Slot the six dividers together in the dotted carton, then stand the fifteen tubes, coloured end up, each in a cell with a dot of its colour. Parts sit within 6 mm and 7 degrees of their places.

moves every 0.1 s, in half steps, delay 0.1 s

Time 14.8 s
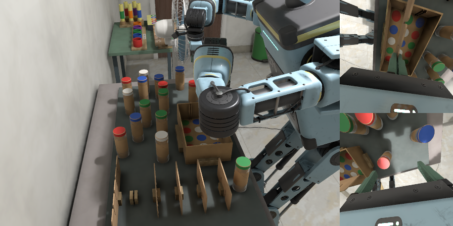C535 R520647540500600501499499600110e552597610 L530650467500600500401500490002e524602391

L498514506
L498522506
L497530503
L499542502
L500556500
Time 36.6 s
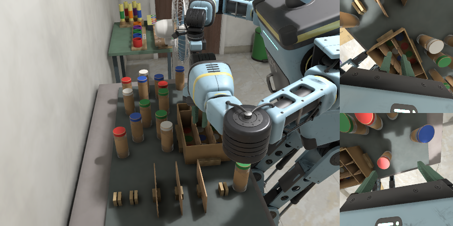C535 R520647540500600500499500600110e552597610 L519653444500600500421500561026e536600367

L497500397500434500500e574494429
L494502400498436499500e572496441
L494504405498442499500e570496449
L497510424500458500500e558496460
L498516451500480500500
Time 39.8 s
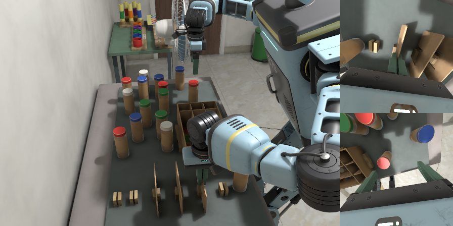C535 R520647540500600501499499600110e552597610 L517675400500600500400500490002e566605343

L500476500
L500452500
L500426500500502500500
L502414513500516500500e494468500
L504416535500540500500
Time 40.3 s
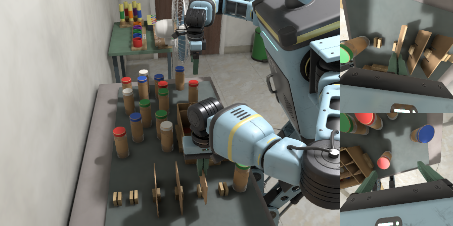C535 R520647540500600501499499600110e552597610 L517663400500600500400500492002e567602342

L505432562498556499500
L505452583498560499500
L504470596500560500500
L505482602500560500500
L506490603501560498500e423494565
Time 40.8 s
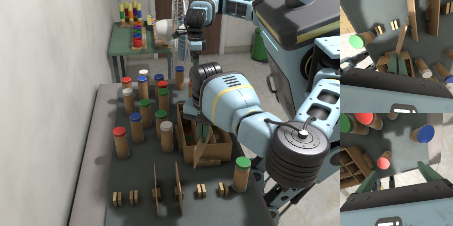C535 R520648540500600501499499600110e552597610 L519648421500600500410500544002e553597350

L506494603501562498500e427494569
L505498602500562500500e431498578
L506502603500560500500e434502586
L506500603503560500500e441500589
L506500603503560500500
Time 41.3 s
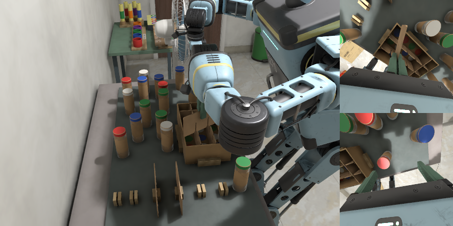C535 R520648540500600501499499600110e552596610 L520647450500600500450501587002e533597371

L506502597500556500500
L505506586500546500500
L504510566502530501500
L502514541502514501500
L501516520
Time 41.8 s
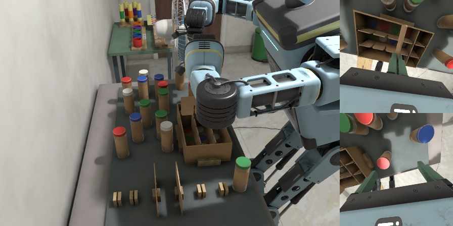C535 R520647541500600501499499600110e552597610 L522649472500600500490500599002e522598394

L500514506
L500508500
hold
hold
L500510497500498500500
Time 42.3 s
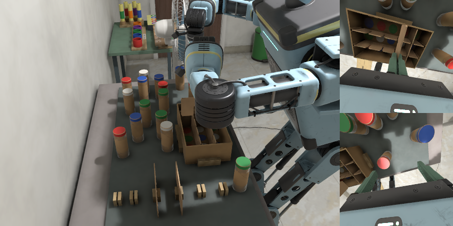C535 R520647540500600501499499600110e552597610 L522651474500600500490500600002e522599397

L500522497
L500530500
L500536500
L500550500
L498560499
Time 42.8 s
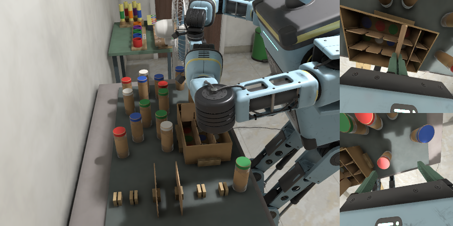C535 R520647540500600501499499600110e552597610 L522659474500600500489500599002e522603397

L500564500
L500558500
L500544500
L500530500
L500516500
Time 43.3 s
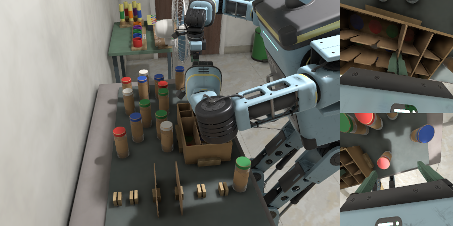C535 R520647540500600501499499600110e552597610 L522673473501600500489500599002e523611397

L500504500
hold
hold
L500504500500500500524
hold
hold
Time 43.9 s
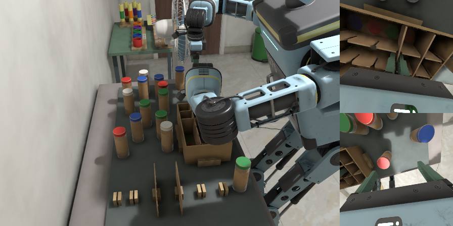C535 R520648540500600501499499600110e552597610 L522675473500600500489500599016e524612397

hold
L500488500
L500474500
L500450500
L500426497
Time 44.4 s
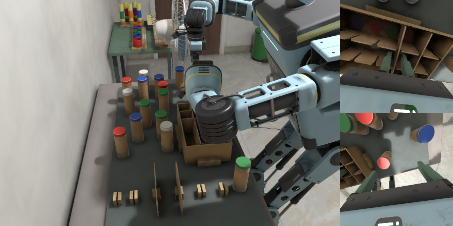C535 R520647540500600501499499600110e552597610 L522671473500600500489500599026e523611397

L494420479500496500500
L486434451500488500500
L476456429500470500500e519468435
L473474418498450499500e527478428
L472486413498438499500e536490425
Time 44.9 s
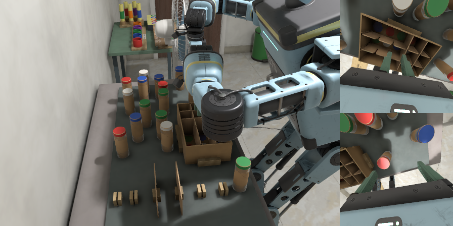C535 R520648540500600501499499600110e552597610 L518654462500600500473500596026e525601387

L472496413500434500500e541496422
L472500413500434500500
L471500411500434500500
L471500411500434500500
L471502411500434500500
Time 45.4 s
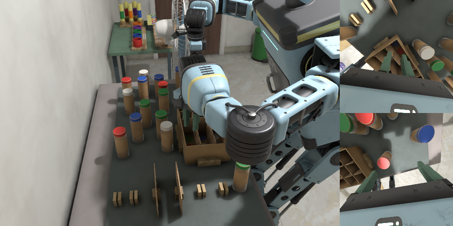C535 R520647540500600500499500600110e552597610 L510653437500600500421500561026e536599367

L471500411500434500500
L472500413499434502500
L472502416497436500500
L473504418500442500500
L477508432500458500500
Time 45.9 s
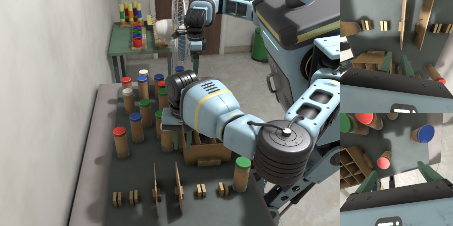C535 R520647540500600501499499600110e552597610 L502653413500600500400500503026e548600354

L487514454500480500500e516496487
L491516477
L497512492
L500508500
hold
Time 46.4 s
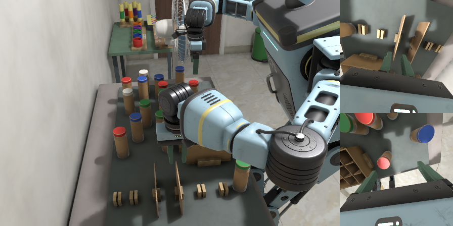C535 R520647540500600501499499600110e552597610 L499657404500600500401500489026e553600350

hold
L500500500
hold
L500506497
L501516490
L502532483
L502548473
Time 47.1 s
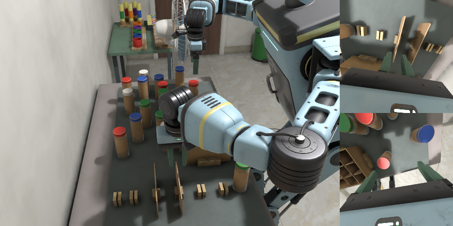C535 R520647540500600501499499600110e552597610 L499659403500600500401500489026e554600350

L504558471
L503558481
L502548491
L500536497
L498522499
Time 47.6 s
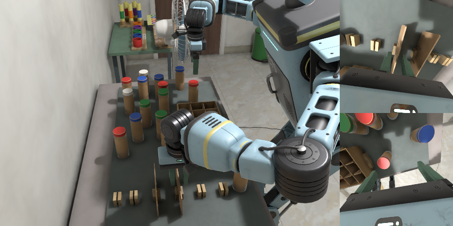C535 R520647540500600501499499600110e552597610 L500673398500600500401500489026e557605348

L500510500
hold
hold
R500500500500500500460 L500498500500500500474
R500500500500500500460
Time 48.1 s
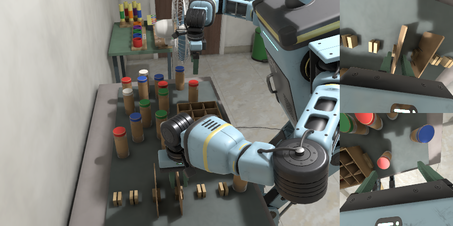C535 R520647540500600501499499600110e552597610 L500676398500600500401500489024e557606348

R500500500500500500460 L500500500
R500500500500500500469
hold
hold
R497500500500498500500 L500498500
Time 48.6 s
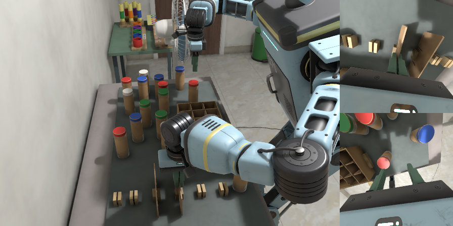C535 R520647540500600501499499600058e552597610 L500675398500600500401500489002e557606348

R487494500500494500500 L500484500
R472490499500488500500 L500462500500502500500
R446490498500480500500 L502432501500506500500
R422494499500472500500 L503410505500514500500
R408496500502468501500e463494466 L509408526500536500500e490462502
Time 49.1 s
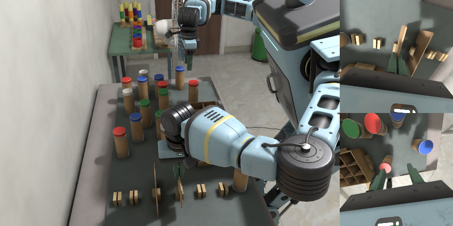C535 R514646540500600500490500599058e549597608 L500667398500600500400500491002e557604347

R403498499502466501500e459492459 L518422553498558499500
R401500499500466500500e458496456 L527444576498566499500
R401502499500466500500e458500453 L534466590500568500500
R401500499502466501500e458498451 L534482595501568498500
R401498499500464503500e458496445 L536490597501568498500
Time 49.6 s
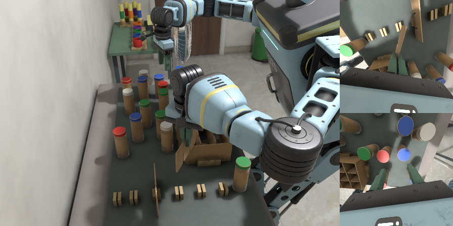C535 R484646540501600500456500590058e538596597 L507648417500600500412500548002e551596352

R401500499500464503500 L536496597500566500500
R403500499502466501500 L536498597500566500500
R406506498502468501500 L534502592501564498500
R409508498500470503500 L532500588501560498500
R422514499500476503500 L529502583500554500500
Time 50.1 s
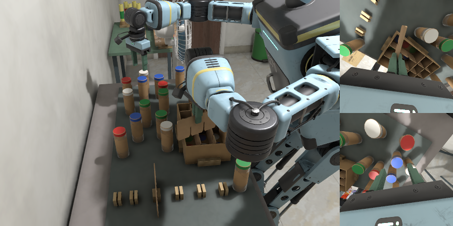C535 R458646540501600501430500571058e526595579 L517647443500600500457500590002e536597366

R433520498502486501500 L528504577500550500500
R450526499502494501500 L523510565500540500500
R472528499 L516514546e480502538
R486524501 L509516526503504500500
R494516500 L504512511
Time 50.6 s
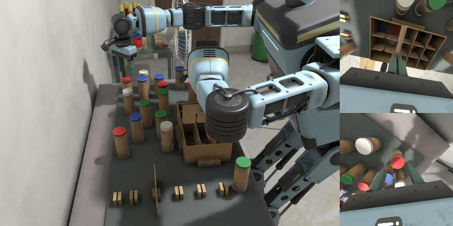C535 R444652540500600501423500564058e519597559 L523649460500600500490500599002e527598383

R498510499 L502510501
hold
hold
hold
L500510500
L501522498
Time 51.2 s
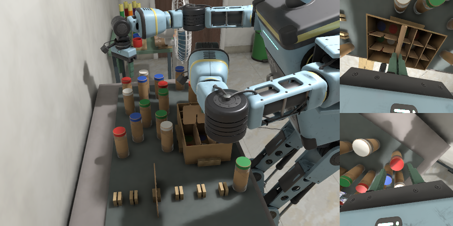C535 R444654540500600501423499564058e519598557 L523651461500600501490499599002e526599384

L501532498
L498538499
L497548500
L500560500
L500562500499500502500
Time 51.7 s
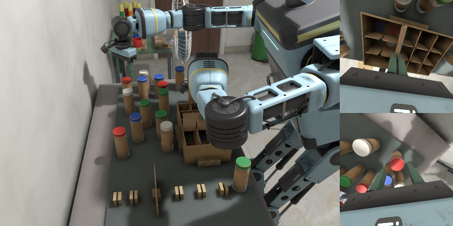C535 R444654540500600501423499564058e519598557 L523660460501600501490499599002e527605383

L500558500
L499546502
L500530500
L500514500
hold
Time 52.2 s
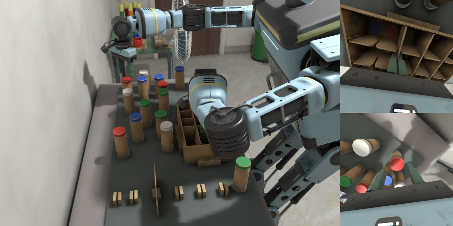C535 R444654540500600501423499564058e519598557 L523674461500600500490500599002e528612384

hold
hold
hold
hold
hold
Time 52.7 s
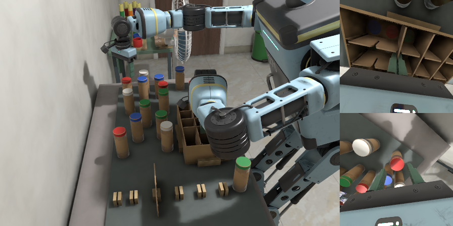C535 R444654540500600501423499564058e519598557 L523674461500600500490500599002e528612384

hold
L500504500500500500524
hold
hold
L500498500
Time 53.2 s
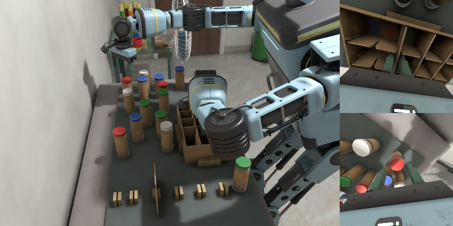C535 R444654540500600501423499564058e519598557 L523675461500600500490500599023e528612384

L500490500
L500476500
L500454500
L500428497
L490420484500496500500
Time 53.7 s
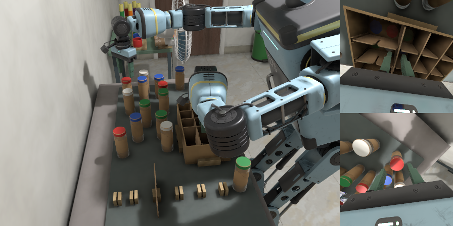C535 R444654540500600501423499564058e519598557 L523669461500600500490500599026e528610384

L474434462500488500500e510456464
L460454442501472498500e521466452
L451472431500452500500
L448486429500438500500
L449496427500434500500
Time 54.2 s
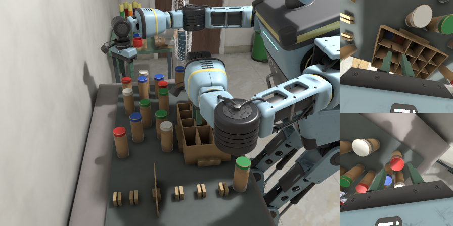C535 R444654540500600501423499564058e519598558 L517654451500600501474499597026e531600374

L448500426498434499500
L448500426500434500500
L448500426500434500500
L448500426499434502500
L449500427499434502500
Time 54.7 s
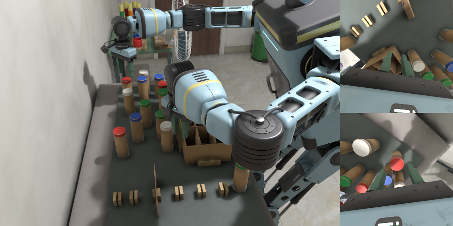C535 R444654540500600501423499564058e519598558 L500653429500600500418500557026e539600363

L449500427500434500500e517492483
L448500429500438500500
L449502430499442502500
L459512441499454502500
L470514461
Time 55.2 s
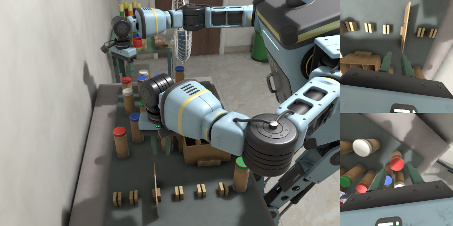C535 R444654540500600501423499564058e519598557 L486653409500600500400500499026e544599358

L484516478500496500500
L494514492
L498508499
hold
hold
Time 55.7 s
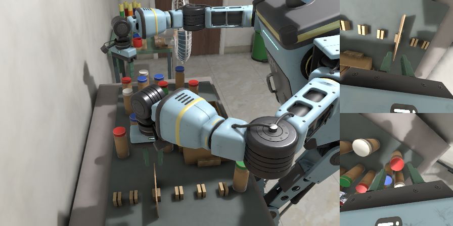C535 R444654540500600501423499564058e519598557 L482657403500600500401500490026e544600358

L501510496
L502524489
L501542480
L501556474
L500560479
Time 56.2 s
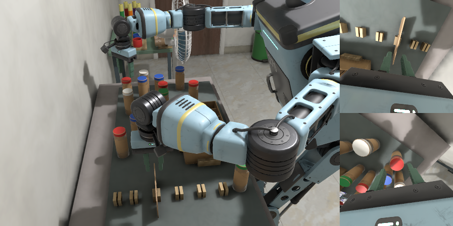C535 R444654540500600501423499564058e519598557 L482662400500600500401500490026e545602357

L500552487
L501540496
L500530500
L499516502
hold
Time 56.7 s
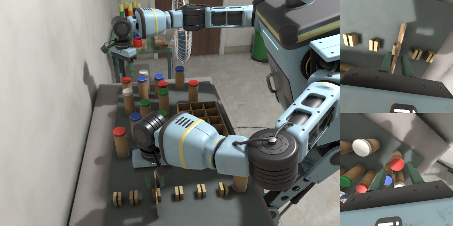C535 R444654540500600501423499564058e519598557 L482675397500600500401500490026e546608357

hold
L500500500500500500474
hold
hold
hold
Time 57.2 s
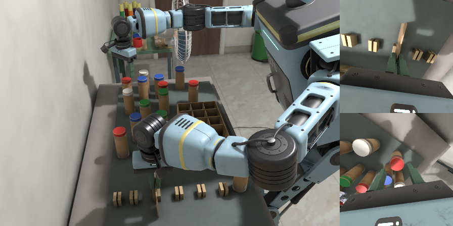C535 R444654540500600501423499564058e519598557 L482676397500600500400500490003e546608357

L500496500
L500482500
L500462500
L500432500500506503500
L505410504500514503500e505460488
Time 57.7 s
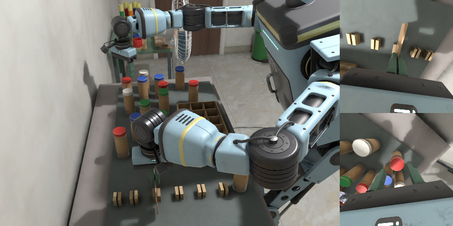C535 R444654540500600501423499564058e519598557 L482670397500600500400500491002e546606357

L519408521500536500500e501458493
L536422541500558497500e501466496
L551444560498566499500
L559464572498568499500
L564480576501568498500
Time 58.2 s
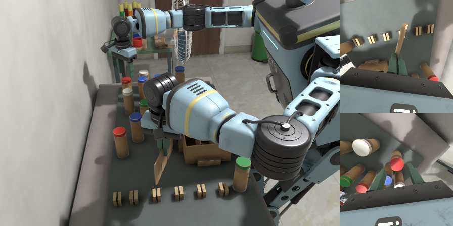C535 R444654540500600501423499564058e519598557 L491649408499600499406500535002e547597355

L564490579501566498500
L566496580500566500500
L566500580500568500500
L566502580500568497500e468496531
L566502580500566497500
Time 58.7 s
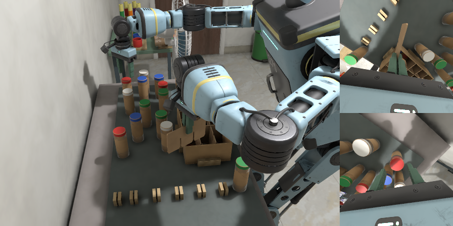C535 R444654540500600501423499564058e519598557 L509647429499600500447500585002e543597359

L562502575500562500500
L556506567500554500500
L542514549501532498500
L525518529
L510516513
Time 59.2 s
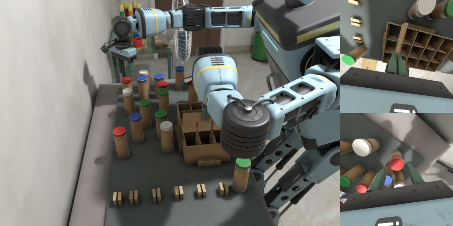C535 R444654540500600501423499564058e519598558 L523648446500600500490500599002e534598370

L502510504
L500504500
hold
hold
R497512500 L500512500
R497526500 L499524502
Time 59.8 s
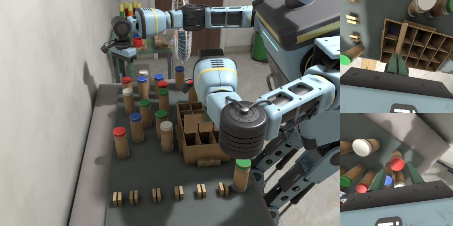C535 R444654540500600501423499564058e519598558 L525651448500600500490500599002e533599371

R498540499 L499532502
R497546500 L500536500
R497542500 L500548500
R498532499 L498562499
R498516499 L497564500
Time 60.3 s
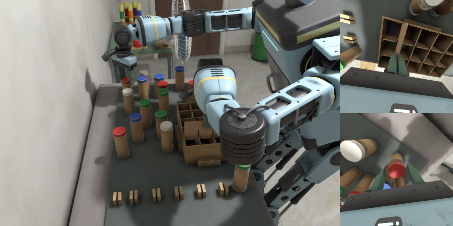C535 R444664540500600501423499564058e519603554 L525660448500600500490500599002e533605371

L497560500e505524504
L497546500
L496532499
L496518499
hold
